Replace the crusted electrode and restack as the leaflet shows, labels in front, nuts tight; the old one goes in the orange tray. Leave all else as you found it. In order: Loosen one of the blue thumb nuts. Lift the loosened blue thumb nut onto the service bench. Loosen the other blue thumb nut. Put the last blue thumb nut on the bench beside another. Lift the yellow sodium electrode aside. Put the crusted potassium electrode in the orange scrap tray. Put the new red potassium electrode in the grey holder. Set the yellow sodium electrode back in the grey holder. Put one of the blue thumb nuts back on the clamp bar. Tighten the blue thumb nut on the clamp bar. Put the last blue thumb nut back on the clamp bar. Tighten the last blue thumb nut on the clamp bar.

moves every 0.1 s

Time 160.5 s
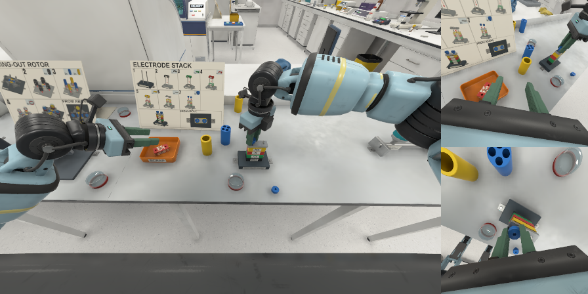C549 R530593340500600500582500557022e594533297 L449580334559557557570500428048e373585250 E500549

R499500501501552501500e501495499
R499500501501552501500
R499500501501553501500
R499499501501553500500
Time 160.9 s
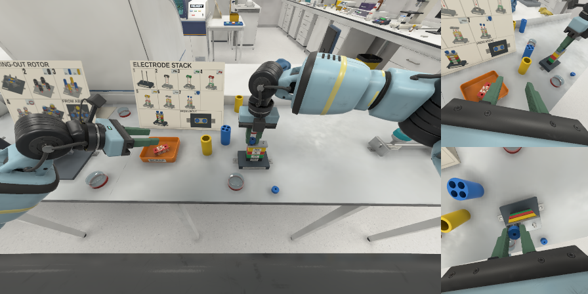C549 R530593340500600500598500482022e594532297 L449580334559557557570500428048e373585250 E500549

R499499501501553500500e500495499
R499499501501553501500
R499499501501551501500
R499499501501539501500
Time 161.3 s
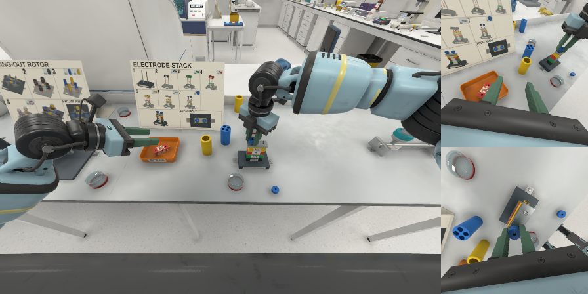C549 R530593340500600501558501419022e593530297 L449580334559557557570500428048e373585250 E500549

R499499500500525501500
R499499500500513500500e498495500
hold
hold
